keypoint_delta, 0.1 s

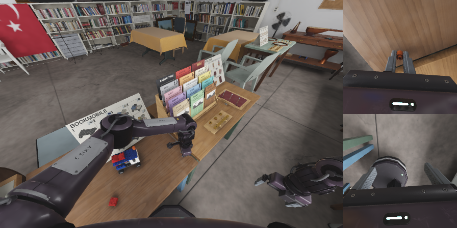R 447 612 101, 0 100 -1, 77 0 -63, 110. L 71 686 321, -1 100 0, -21 -1 98, 14. Base. Head 0 46. Camera 716, 0 72 70, 100 0 0

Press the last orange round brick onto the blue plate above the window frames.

R500500500500500500500500500 L477477496506500487494500513 B500500500 E501501
